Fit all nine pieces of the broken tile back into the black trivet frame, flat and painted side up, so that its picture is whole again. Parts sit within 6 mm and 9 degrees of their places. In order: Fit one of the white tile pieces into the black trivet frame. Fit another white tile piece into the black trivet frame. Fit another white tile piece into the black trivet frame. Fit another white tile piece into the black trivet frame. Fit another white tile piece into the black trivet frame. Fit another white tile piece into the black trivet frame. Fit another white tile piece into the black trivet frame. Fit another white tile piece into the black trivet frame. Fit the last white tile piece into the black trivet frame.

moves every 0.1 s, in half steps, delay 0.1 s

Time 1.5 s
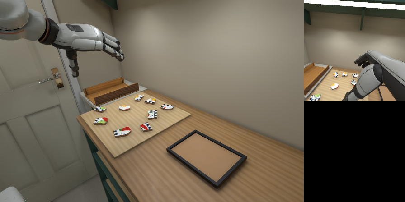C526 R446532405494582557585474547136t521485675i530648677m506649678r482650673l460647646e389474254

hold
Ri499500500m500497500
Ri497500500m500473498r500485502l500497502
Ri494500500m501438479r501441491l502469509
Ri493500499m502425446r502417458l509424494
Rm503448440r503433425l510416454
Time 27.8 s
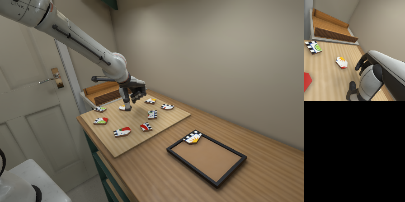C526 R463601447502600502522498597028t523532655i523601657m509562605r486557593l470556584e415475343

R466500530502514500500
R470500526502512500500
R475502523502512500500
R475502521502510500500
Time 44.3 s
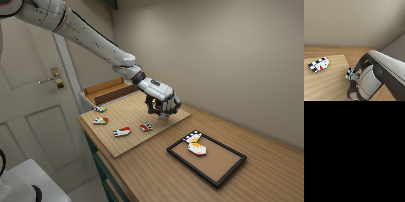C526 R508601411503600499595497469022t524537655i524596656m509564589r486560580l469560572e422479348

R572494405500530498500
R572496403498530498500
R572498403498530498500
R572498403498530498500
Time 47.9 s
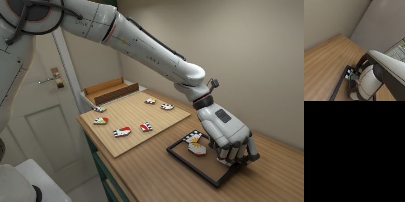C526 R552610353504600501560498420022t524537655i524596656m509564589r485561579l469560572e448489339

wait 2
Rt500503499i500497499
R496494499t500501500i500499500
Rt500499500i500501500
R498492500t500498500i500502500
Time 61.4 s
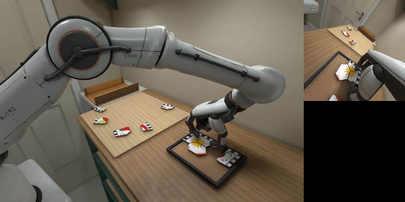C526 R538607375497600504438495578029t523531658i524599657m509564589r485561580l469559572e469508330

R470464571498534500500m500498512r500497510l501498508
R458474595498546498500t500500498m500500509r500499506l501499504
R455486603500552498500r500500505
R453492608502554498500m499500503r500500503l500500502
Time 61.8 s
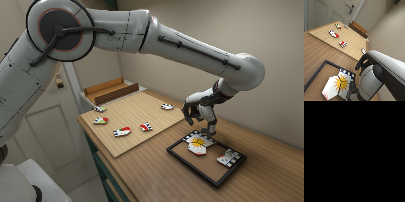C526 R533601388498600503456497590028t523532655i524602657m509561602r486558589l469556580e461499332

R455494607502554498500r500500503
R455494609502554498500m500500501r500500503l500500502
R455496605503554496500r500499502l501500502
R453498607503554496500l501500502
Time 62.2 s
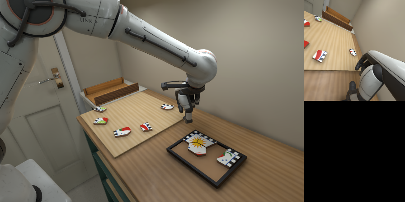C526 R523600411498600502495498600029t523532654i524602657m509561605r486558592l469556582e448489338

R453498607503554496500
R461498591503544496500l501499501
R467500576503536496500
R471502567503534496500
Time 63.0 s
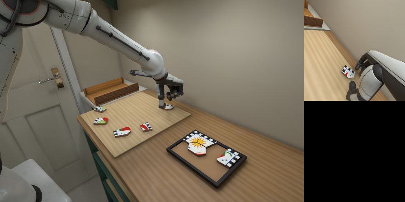C526 R509602446501600502554497584029t523532654i524602657m509562605r486557594l470555584e433485352

R489522523502510498500
R492522513502506498500
R497514504
hold
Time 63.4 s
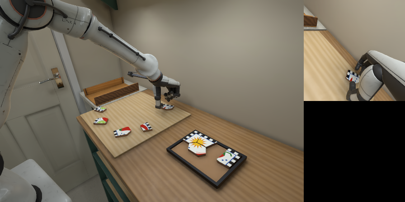C526 R507607451502600502560497580029t523532654i524602657m509562605r486557594l470555584e433486355

R498498498500500500500
hold
hold
hold
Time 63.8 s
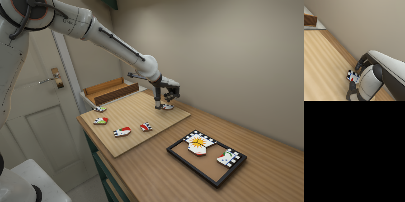C526 R507607451502600502560497580029t523532654i524602657m509562605r486557594l470555584e433487355

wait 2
R500500498
hold
R501498496
hold
R500498498
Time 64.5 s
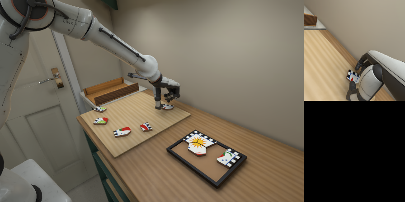C526 R507607451502600502560497580029t523532654i524602657m509562605r486557594l470555584e433487355

hold
R502502500
R502508502502502500500
R502514502
R500514500
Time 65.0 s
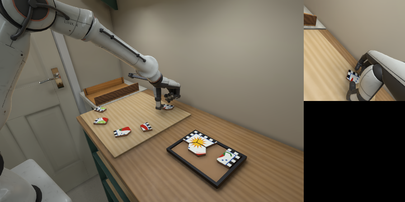C526 R508609451502600503561497579029t523532654i524602657m509562605r486557594l470555584e434488356

R500508498500500500500
R500504498
R500502498
hold
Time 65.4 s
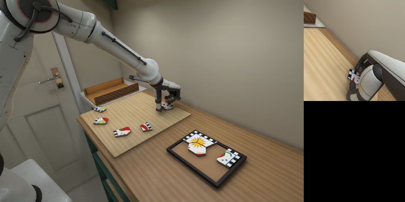C526 R508611451502600503561497579029t523532654i524602657m509562605r486557594l470555584e434488357

hold
hold
Rt501507500i500495499
Rt501508500
Ri500495500
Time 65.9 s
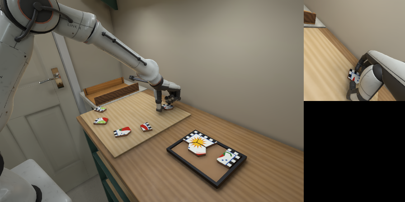C526 R508611451502600503561497579024t524535654i524599656m509562605r486557594l470555584e434488357

Ri500495500
Rt499497500i500499500
Rt500500499i501498499m500500499r500500498l500500499
Rt500503498i500497498m500499495r500500496l501500496
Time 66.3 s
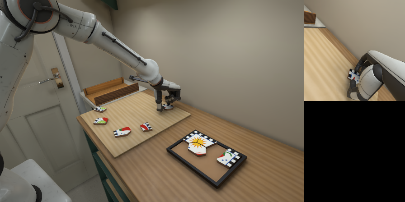C526 R508611451502600503561497579020t524537655i524596656m509562605r486557594l470555584e434488356

Rt501505499i501495499r500500496
Rm500500495r500500496l501501496
Rm500500495r500500496l501501496
Rr500501496
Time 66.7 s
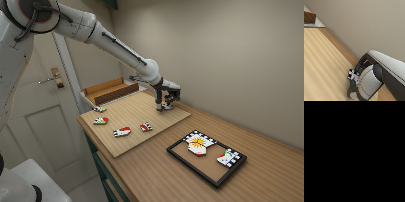C526 R508611451502600503561497579020t524537655i524596657m509561599r486557589l470556579e434488356

Rm500500496r500501496l500501497
Rm500500496r500501496l500501497
R498494498
R498482498m500501496r500501497l500501497
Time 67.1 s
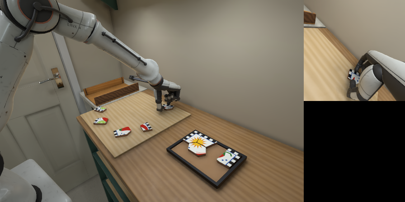C526 R508611451502600503561497579020t524537655i524595657m509561593r486557583l470557575e434488356

R499468490500496500500
R502462472500488500500i500496498m500502498r499502498l500501498
R504464454500482500500
R506474444500478500500
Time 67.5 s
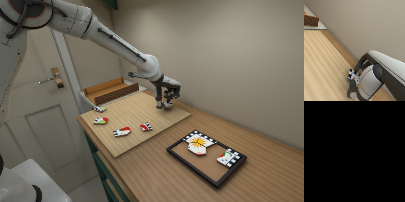C526 R508604446502600503555497584021t524537655i524595657m509563590r486559581l469559572e433485351

R504484442500476500500t500504498m500501499r500502499l500501500
R505490432500474502500
R507492422500470502500
R506492410500464502500
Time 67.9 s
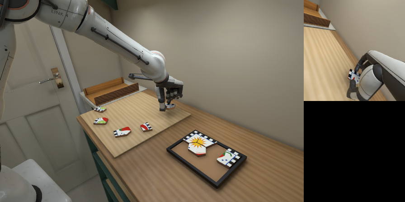C526 R509602434502600503540496592021t524537654i524595657m509564589r486561580l469560572e433482346

R506494396498456502500
R509496376498450502500
R510498368497448504500
R511500366497446504500
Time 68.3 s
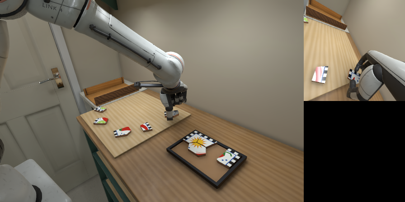C526 R511600412502600504508496600021t524537654i524595657m509564589r486561580l469560572e436480336

R510502368497446504500
R508504372495448503500
R507508380495452503500
R506512398495458503500
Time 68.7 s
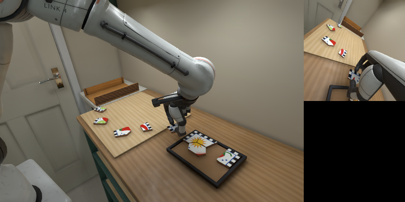C526 R513601382501600505465496594021t524537654i524595656m509564589r486561580l469560572e445483327

R505518422495468505500
R501522450495480505500
R499518476
R499508490496498501500
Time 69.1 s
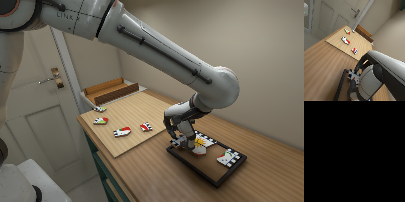C526 R514604371499600505450495587021t524537654i524595656m509564589r486561580l469560572e450486325

hold
hold
R498498500498500500500
hold
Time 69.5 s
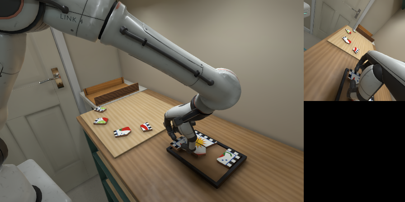C526 R514605370498600503450497587021t524537654i524595656m509564589r486561580l469560572e451487325

hold
hold
R498504500
R498508502502498502500
R498510502
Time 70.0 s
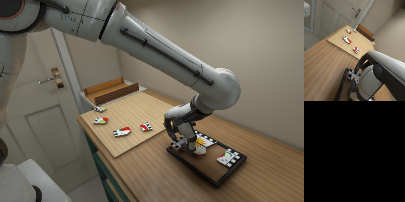C526 R514606371498600503450496586021t524537654i524595656m509564589r486561580l469560572e451488325

R500508500
R498510498t499504499
R498510500
R498508500
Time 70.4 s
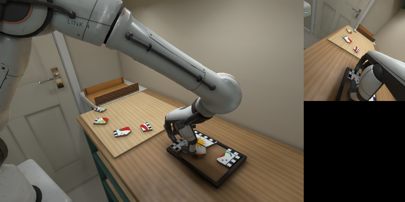C526 R514608371497600503449496586021t524537654i524595656m509564589r486561580l469560572e453489325

R498504500
R496504499
hold
hold
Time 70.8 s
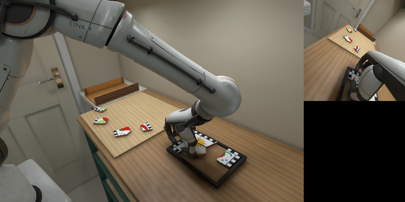C526 R514610371497600503449496586021t523537655i524595656m509564589r486561580l469560572e453489326

R498498500
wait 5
Rt500503499i500497499
R498496500t500501500i500499500
R498494500t500499500i500501500
R498492500t500498500i500502500
R498482500t500497500i500503500
R489472505t499494502i499506502m500498507r500498505l500500503
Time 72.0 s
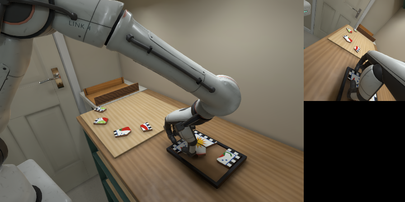C526 R514609371497600503449496586023t523536655i524596656m509564589r486561580l469560572e453489325

R460460525498506502500m500499508l501497507
R429460547497514504500t500497502m500500508r500496506l502495506
R407470562497518504500m500500508r500498507l501498506
R396486566497518504500m500499507r500499506l500501504
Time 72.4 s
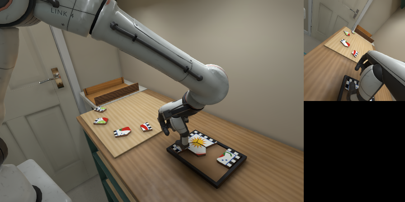C526 R504601378496600502455496589031t523530657i523602658m509563598r486557587l470556579e440481327

R389492569499520506500m500499506r500501505l500501504
R389494571499520506500r500500503
R393496570499520504500r500500502
R391496570501520506500l500499501
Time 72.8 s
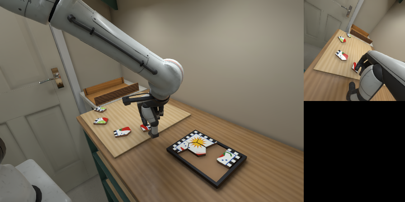C526 R481600393493600500469498595030t523530657i523602658m509562605r486557593l470556583e424473328

R394496568503520506500
R393498570501520506500
R393500570501520506500
R391502570503520505500l501500500
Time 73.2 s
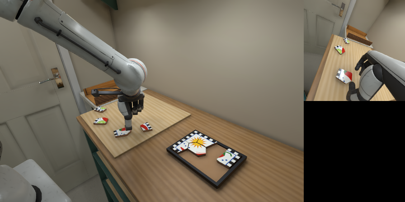C526 R458600408489599500484498599030t523530657i523602658m509562605r486557593l469556584e412470327

R391502570503520505500
R396504566503518506500
R402506563503518506500
R414512555503516505500
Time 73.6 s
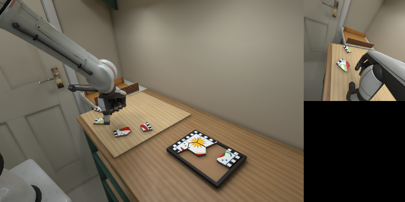C526 R437601421486599501497498600030t523530657i523602658m509562605r486557593l470556584e406469326

R438520540503512505500
R462528525
R484520512504504503500
R495506503
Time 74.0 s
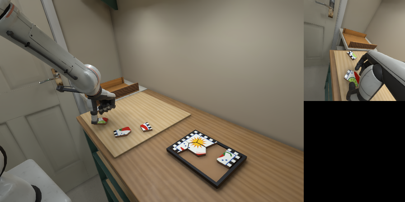C526 R423605430483599503506498600030t523530657i523602658m509562605r486557594l470556584e405470330

R500498498502500500500
hold
hold
hold
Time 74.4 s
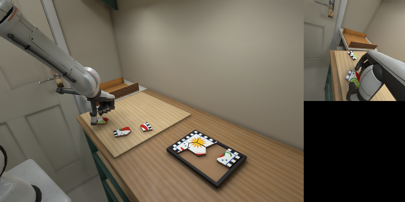C526 R423606430483599504506497600030t523530657i523602658m509562605r486557594l470556584e405470331

hold
hold
R502500500
hold
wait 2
